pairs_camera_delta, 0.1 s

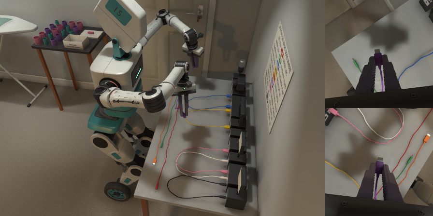R 116 29 1401, 8 90 43, -98 15 -12, 16. L 219 -287 1737, 21 55 81, 79 40 -47, 16. Base. Camera 1159, -2 -74 -68

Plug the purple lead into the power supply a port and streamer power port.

R: position x=-2 y=-1 z=-15 rotation rx=-0.2 ry=-6.6 rz=-5.4 grip=-16 | L: position x=-9 y=+30 z=-44 rotation rx=+0.1 ry=+6.3 rz=+6.5 grip=-16 | base forward=+0 left=+0 turn_left=+0.0
